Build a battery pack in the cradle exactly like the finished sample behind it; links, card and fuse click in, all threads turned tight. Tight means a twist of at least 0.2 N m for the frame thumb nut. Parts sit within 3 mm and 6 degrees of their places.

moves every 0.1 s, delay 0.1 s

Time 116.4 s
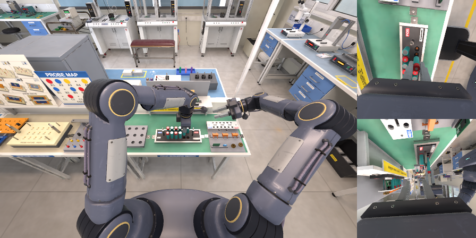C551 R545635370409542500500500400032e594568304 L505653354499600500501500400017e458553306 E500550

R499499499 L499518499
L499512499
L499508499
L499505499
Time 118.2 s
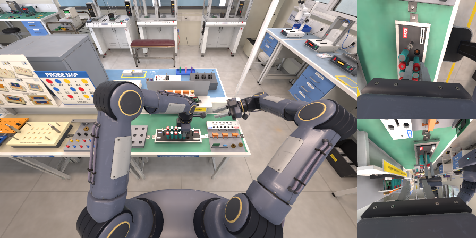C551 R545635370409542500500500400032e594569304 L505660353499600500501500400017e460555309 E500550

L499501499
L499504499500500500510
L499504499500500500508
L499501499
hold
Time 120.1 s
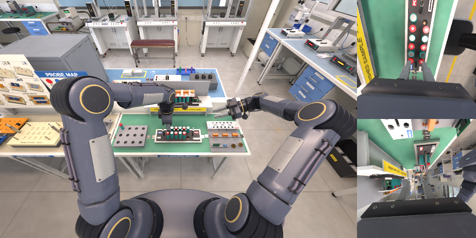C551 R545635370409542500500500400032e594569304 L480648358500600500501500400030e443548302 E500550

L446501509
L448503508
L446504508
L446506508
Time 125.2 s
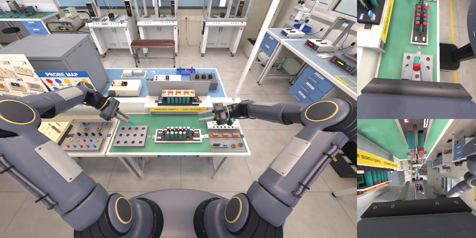C551 R520630359404527499501500400032e593564301 L430636360563578501501500400017e402555290 E500550

R448488475500500510500 L546480474500500467500
R449488475500500510500e493504510 L545480475500500467500
R449488476500500510500 L544480475500500467500
R449488476500500510500 L543480475499501467500
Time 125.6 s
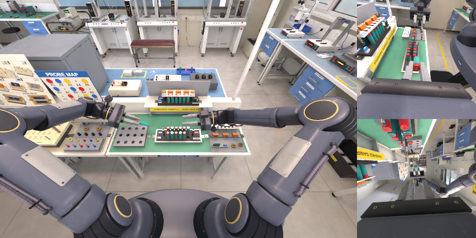C551 R496624348401511499501500400032e590565304 L451627349593537501501501400017e394559285 E500550

R457490480500500508500 L536483478499501472500
R467492484500500506500 L528486483500500478500
R482495490500500504500 L516492489500500487500
hold
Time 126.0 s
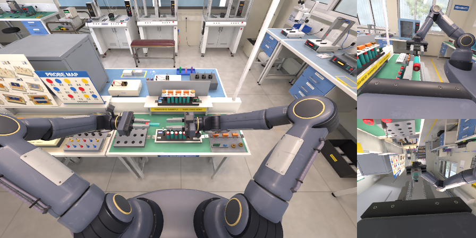C551 R481621341400502499501500400032e589569309 L464621342600504500500500400017e390564287 E500550

L501499498
hold
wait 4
R502500499
hold
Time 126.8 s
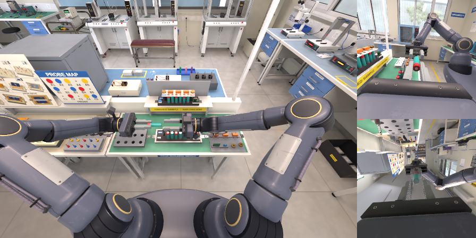C551 R479621340400500499501500400032e589570310 L465621341600500500500500400017e389565288 E500550

hold
hold
R497499499
R492499499
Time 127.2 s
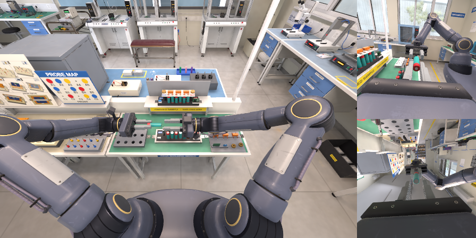C551 R479621341400500499501500400032e589570310 L465621341600500500500500400017e389565288 E500550

R487500499
R484501499
R486501499
R490500499
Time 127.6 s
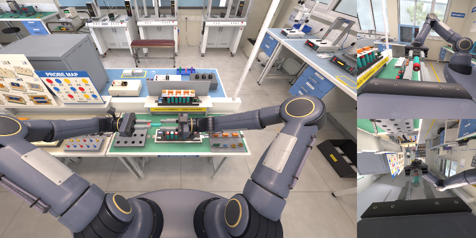C551 R474621340400500499501500400032e586572313 L465621341600500500500500400017e389565287 E500550

R495499499 L501499499
hold
hold
R501499499500500500468
hold
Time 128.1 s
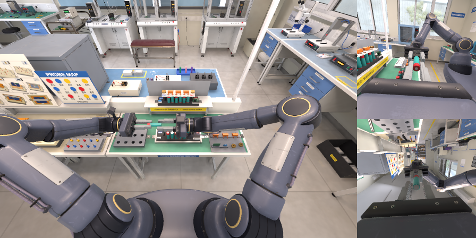C551 R472621341400500499501500400032e585572313 L465621341600500500500500400017e389565288 E500550

hold
R500500499
hold
hold
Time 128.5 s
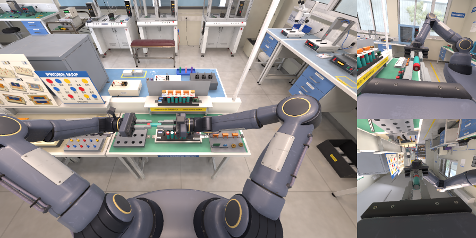C551 R472621341400500499501500400017e585572314 L465621341600500500500500400017e389565288 E500550

hold
hold
L501499499500500500513
hold
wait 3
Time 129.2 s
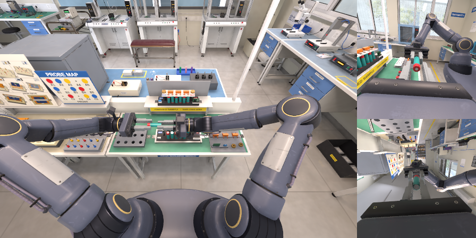C551 R472621341400500499501500400017e585572314 L465621341600500500500500400030e389565288 E500550

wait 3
R509500500500500497500 L490500499500500501500
R518502501500500492500 L480501499500500503500
R523505503500500483500 L475503499501499511500
R523508506501500476500 L478505498500500520500
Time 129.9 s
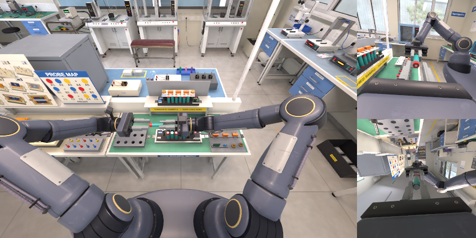C551 R477622341400508499501499400017e585565308 L460621341600503500500500400030e390563285 E500550

R523509508501500472500 L481507499500500526500
R524510509500500470500 L483509499500500529500
R525510509500500469500 L483509499500500530500
R525509509500500469500 L483508499500500530500
